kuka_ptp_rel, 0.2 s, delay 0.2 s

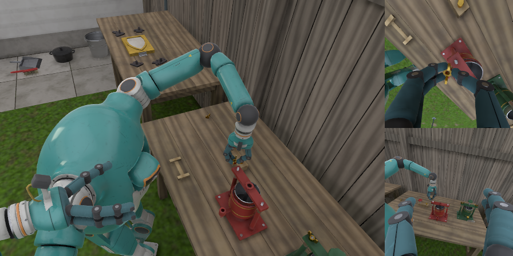R joints 26 76 89 144 -54 83 -63, 186 -254 1336, 77 63 -10, 64 -74 21, 126, tips 0 -75 146, 12 74 147, -12 74 147. L joints 117 61 -98 103 -70 75 55, 462 151 1005, -1 0 -100, 99 -11 -1, 7, tips 0 13 144, 12 -10 146, -12 -13 146. Torso joints 470. Base. Camera 371 -518 1794, -9 71 -70, 98 17 5

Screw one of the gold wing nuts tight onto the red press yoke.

R: PTP_REL {A1 0.05, A2 -0.01, A3 0.20, A4 -0.04, A5 0.15, A6 0.13, A7 0.05}
L: PTP_REL {A1 0.07, A2 0.05, A3 0.01, A4 0.18, A5 -0.02, A6 -0.01, A7 0.15}
L: GRIP(0.0)
SET_base({forward 7.4, left -7.4, turn_left 0.90})
